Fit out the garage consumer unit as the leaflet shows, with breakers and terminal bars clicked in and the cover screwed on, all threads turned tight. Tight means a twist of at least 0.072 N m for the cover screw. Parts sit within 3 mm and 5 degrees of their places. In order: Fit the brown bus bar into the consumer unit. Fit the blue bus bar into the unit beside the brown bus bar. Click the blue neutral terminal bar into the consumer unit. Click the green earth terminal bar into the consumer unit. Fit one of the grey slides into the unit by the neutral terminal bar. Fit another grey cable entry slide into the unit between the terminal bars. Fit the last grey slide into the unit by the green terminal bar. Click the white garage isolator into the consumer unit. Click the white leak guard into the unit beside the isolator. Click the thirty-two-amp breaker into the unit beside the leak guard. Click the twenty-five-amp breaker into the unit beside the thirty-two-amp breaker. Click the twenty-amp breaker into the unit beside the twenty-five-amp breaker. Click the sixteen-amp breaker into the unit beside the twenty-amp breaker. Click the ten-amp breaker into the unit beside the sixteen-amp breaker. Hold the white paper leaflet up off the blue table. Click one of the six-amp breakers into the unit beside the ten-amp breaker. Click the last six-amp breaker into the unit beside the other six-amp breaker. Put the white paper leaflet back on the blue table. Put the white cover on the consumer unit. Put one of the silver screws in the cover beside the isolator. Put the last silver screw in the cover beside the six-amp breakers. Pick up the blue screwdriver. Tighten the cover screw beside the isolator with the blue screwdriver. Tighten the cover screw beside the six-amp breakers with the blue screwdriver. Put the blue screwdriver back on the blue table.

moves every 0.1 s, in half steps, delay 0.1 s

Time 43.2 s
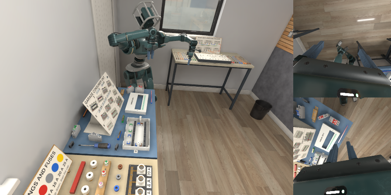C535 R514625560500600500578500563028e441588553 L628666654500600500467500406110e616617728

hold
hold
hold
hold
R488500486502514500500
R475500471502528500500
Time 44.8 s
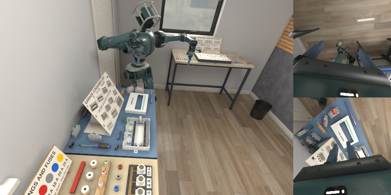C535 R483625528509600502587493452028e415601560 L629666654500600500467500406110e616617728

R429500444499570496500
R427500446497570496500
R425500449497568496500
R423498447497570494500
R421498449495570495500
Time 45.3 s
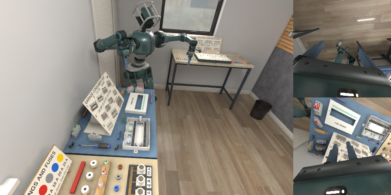C535 R460625511512599492531489406028e408607564 L629666654500600500467500406110e616617728

R422500453495570497500
R420500456496570499500
R416500456496570499500
R415500458496570499500
R413502461496570499500
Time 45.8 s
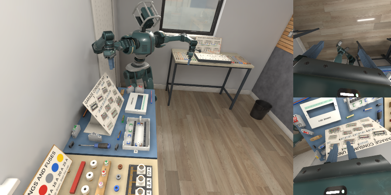C535 R437625499506598482465485408028e405610566 L629666654500600500467500406110e616617728

R414504465494570501500
R412506465494570501500
R412518469494568501500
R413532471496566503500
R417552474496562503500
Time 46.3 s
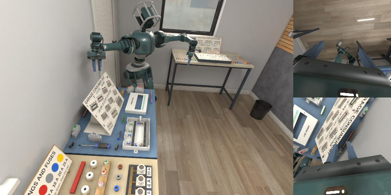C535 R415628491493597478419482444028e404611567 L629666654500600500467500406110e616617728

R424570477496558503500
R435586484496548503500
R446598488496540503500
R458606490498532502500
R469612493498524502500
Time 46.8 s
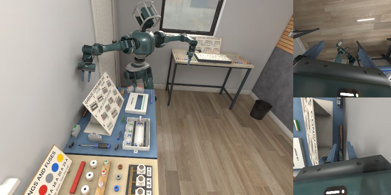C535 R396651486481596481403479488028e401616569 L628666654500600500467500406110e616617728

R479614495498516502500
R485612496500510500500
R491602497500508500500
R498582498
R498560500
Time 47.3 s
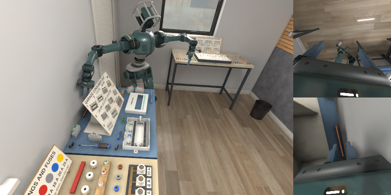C535 R391681485477596484403477501028e402618568 L628666654500600500467500406110e616617728

R500540500
R500520500
hold
hold
hold
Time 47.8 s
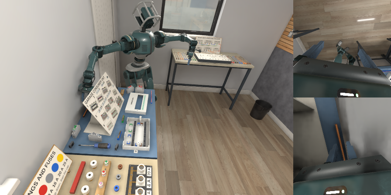C535 R391688485477596483403477501028e403619567 L629666654500600500467500406110e616617728

hold
R497522505500502500500
R493544507
R493554507
R497552505
R500540502
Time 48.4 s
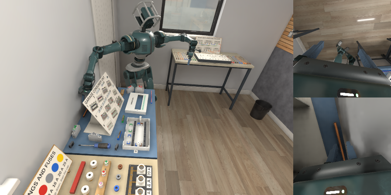C535 R390699486477596484403477502028e405620566 L628666654500600500467500406110e616617728

R500526500
R500512500
R500504500
hold
hold
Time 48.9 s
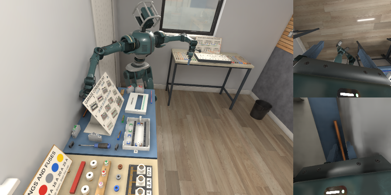C535 R390702486477596483403477502028e406621565 L629666654500600500467500406110e616617728

R500512500
R500526502
R500532502
R500530500
R502520500500502498500
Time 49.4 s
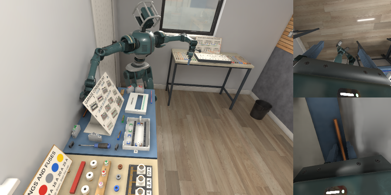C535 R390709486477596483403477502028e408623563 L629666654500600500467500406110e616617728

R500510500
R500504500
hold
hold
R500500500500500500472
hold
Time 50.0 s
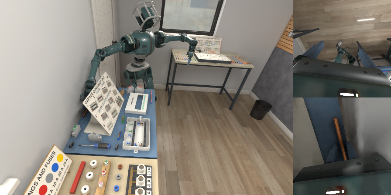C535 R390710486478596484402478503024e409623562 L629666654500600500467500406110e616617728

hold
hold
hold
hold
hold
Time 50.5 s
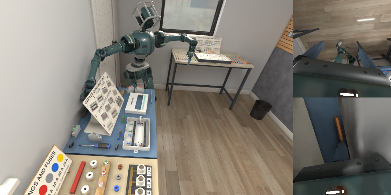C535 R390710487478596484403478503000e409623562 L629666654500600500467500406110e616617728

hold
R500500500
R500496498
R500496498500500500523
hold
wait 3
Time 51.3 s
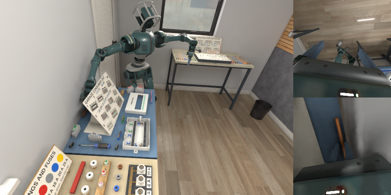C535 R390709486478596484403478503023e409623562 L629666654500600500467500406110e616617728

hold
R498500500
R496502501
R494506501
R496508501
R498510500
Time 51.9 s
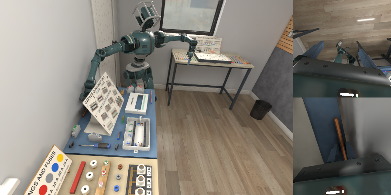C535 R389710486478596484403478503023e409624562 L629666654500600500467500406110e616617728

R500510500
R500510500
R500512500
R500500500
hold
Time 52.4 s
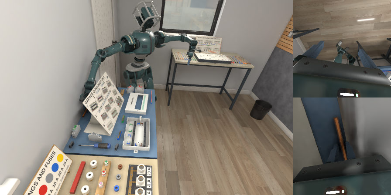C535 R389711486478596483403478503023e410624562 L629666655500600500467500406110e616617728

hold
hold
hold
hold
R500500500500500500477
hold
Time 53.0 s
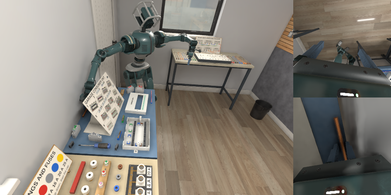C535 R389712486478596484403478503023e410624562 L629666654500600500467500406110e616617728

hold
hold
hold
hold
R498486500
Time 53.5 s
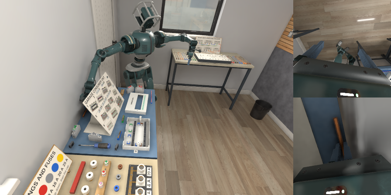C535 R389711486478596483403478503011e410624562 L629666655500600500467500406110e616617728

R500466500
R500440500
R500420502
R504402501
R509388503500498500500
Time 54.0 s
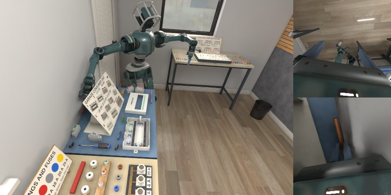C535 R389697487478596484402478503011e403620568 L629666654500600500467500406110e616617728

R513382504500496500500
R517380505500494500500
R524384509500492500500
R530388510500492500500
R538390512500490500500
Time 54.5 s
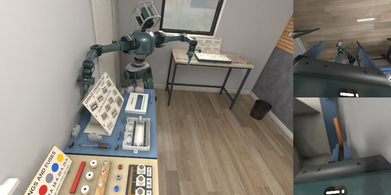C535 R394665488479596482402478498011e398618573 L628666654500600500467500406110e616617728

R549394515502486500500
R564404521502480500500
R579418524502476498500
R594438532500472498500
R605462537502468498500
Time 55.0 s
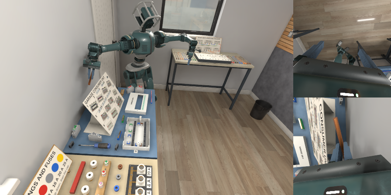C535 R414637495484596478405479478011e400616571 L629666654500600500467500406110e616617728

R609482540502466498500
R614496541502464498500
R612502544504466497500
R612504546504466497500
R613504549503464495500
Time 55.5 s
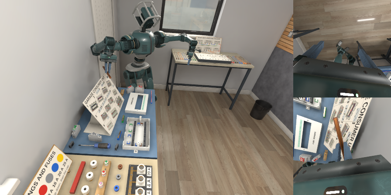C535 R441634505492597476415481452011e402615569 L628666654500600500467500406110e616617728

R613504551503464495500e520486483
R611504552504464497500e525482480
R611502554504464497500e531482475
R610502556504466497500e536480472
R599502554502468498500
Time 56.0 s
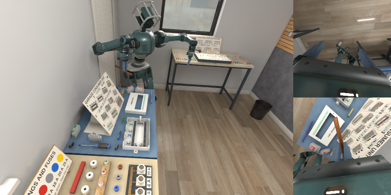C535 R471635520502597477435484426011e409610562 L628666655500600500467500406110e616617728

R562502533502480498500
R520502511
hold
hold
R544500526502484500500
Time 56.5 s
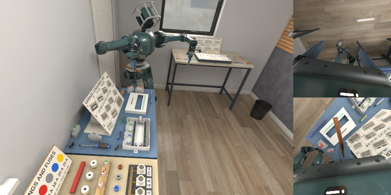C535 R482635526506597478444485418011e412609560 L628666654500600500467500406110e616617728

R589500551502470500500
R605500563502466500500
R603500565502464500500
R599500566504464497500
R599502568504464497500e577474476
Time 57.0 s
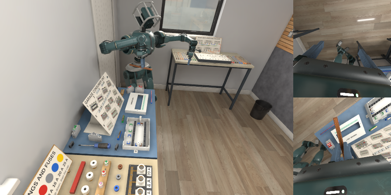C535 R509635543513598484473488405011e430603552 L628666654500600500467500406110e616617728

R598500570504466499500e582474479
R596498572504466499500e589476484
R596500572502466500500e591480488
R592500573502466500500e594484494
R593502577504464499500e595488500
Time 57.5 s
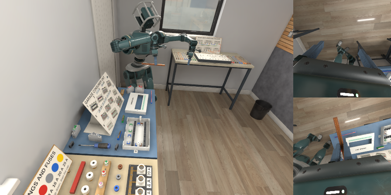C535 R532635561516598490502490401011e455597548 L629666654500600500467500406110e616617728

R590508575504466499500e596492507
R588522573504468499500
R582538572502468500500
R571560566502472500500
R561580555502476500500
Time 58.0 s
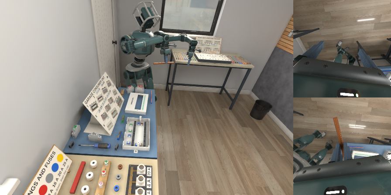C535 R556642582518598499533493406011e481599552 L629666654500600500467500406110e616617728

R547596541502482500500
R535606531502488500500
R524614523502490500500
R517614516
R509602509500496498500
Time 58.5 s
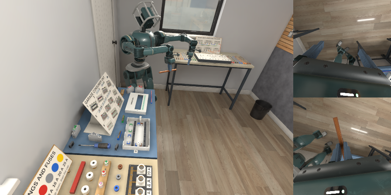C535 R567670592517598503546495412011e492614554 L629666654500600500467500406110e616617728

R505586503e509536503
R502562500
R500538500
R500520500
hold
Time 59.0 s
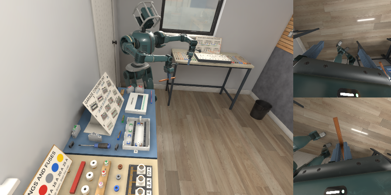C535 R568689593518598503547494412011e493621555 L629666654500600500467500406110e616617728

hold
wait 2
B501501498
B503503495
B505505493
B506507491
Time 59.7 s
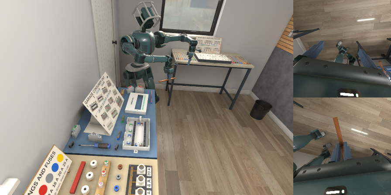C535 R568689592518598503547494412011e494621554 L629666653500600500466500406110e619617726

B507509488
B508510486
B510511484
B511513482
B513515479
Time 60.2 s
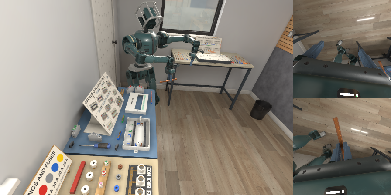C535 R571689588518598502542494409011e495621554 L636666646500600500461500408110e629617719

B514516477
B516517475
B517519473
B518520471
B519521469
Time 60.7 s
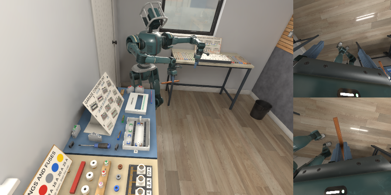C535 R576689580518598500533494406011e497621554 L646666631500600500453500412110e647617704

B521523467
B522525465
B523526463
B524527461
B525527460
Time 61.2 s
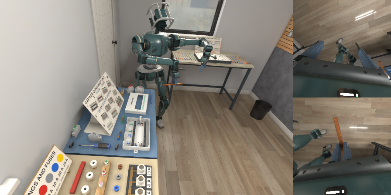C535 R581689569518598498520494402011e499621553 L657666610500600500441500419110e669617681

B526528458
B528530457
B529531455
B529532454
B530533453
